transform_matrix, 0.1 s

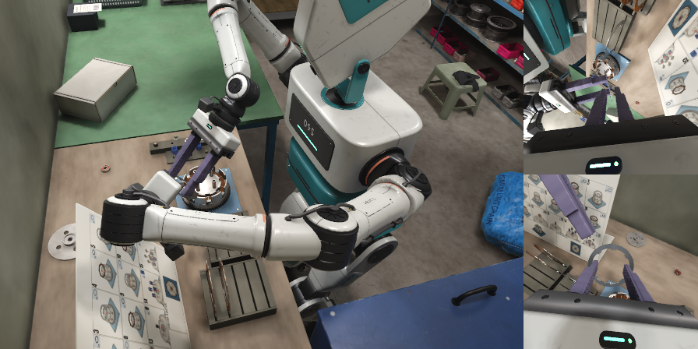R 471 -22 173, 69 19 -70, 24 -97 -2, 60. L 512 49 223, -32 -65 -69, 78 23 -58, 20. Base. Camera 565 572 855, -31 -59 -74, -91 41 5
right matrix: 0.683 0.239 0.690 0.471 0.151 -0.971 0.186 -0.022 0.715 -0.023 -0.699 0.173; gripper: 0.060
left matrix: -0.531 0.784 -0.321 0.512 0.728 0.228 -0.646 0.049 -0.434 -0.577 -0.692 0.223; gripper: 0.020
base: 0.000 0.000 0.000

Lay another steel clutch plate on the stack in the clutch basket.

right matrix: 0.791 0.169 0.588 0.458 0.109 -0.985 0.137 -0.035 0.602 -0.045 -0.797 0.163; gripper: 0.062
left matrix: -0.439 0.842 -0.314 0.506 0.799 0.206 -0.564 0.071 -0.410 -0.499 -0.764 0.215
